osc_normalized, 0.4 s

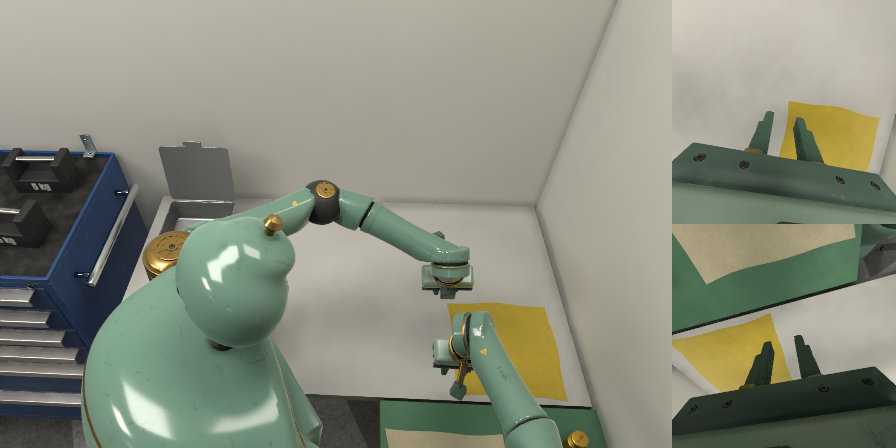R 491 -78 113, 10 14 -99, -81 59 1, 30. L 610 95 107, 28 21 -94, 80 -59 10, 29. Base. Camera 17 -393 1131, 35 58 -74, 85 -52 -1

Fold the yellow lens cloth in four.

[0.000, 0.000, 0.000, 0.000, 0.000, 0.000, 0.46, 0.000, 0.000, 0.000, 0.000, 0.000, 0.000, 0.47, 0.033, -0.013, -0.003]
